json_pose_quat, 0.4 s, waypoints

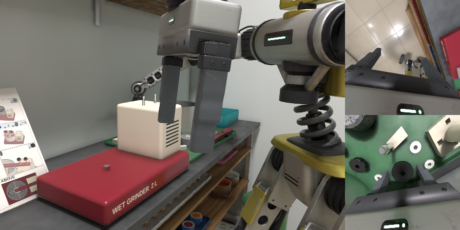R 403 -580 18, 0 -1 -100, 95 32 0, 74. L 422 330 280, 10 1 -100, 10 -100 0, 110. Base. Camera 488 611 348, -19 -96 -20, -98 19 3
{"right": {"position": [0.403, -0.580, 0.018], "rotation": [0.002, 0.584, 0.812, -0.002], "gripper": 0.074}, "left": {"position": [0.422, 0.330, 0.280], "rotation": [0.004, -0.998, -0.048, -0.049], "gripper": 0.110}, "base": [0.000, 0.000, 0.000]}

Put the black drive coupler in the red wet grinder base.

{"right": {"position": [0.403, -0.579, 0.018], "rotation": [0.000, 0.580, 0.814, 0.002], "gripper": 0.034}, "left": {"rotation": [0.001, -0.997, -0.049, -0.052]}}
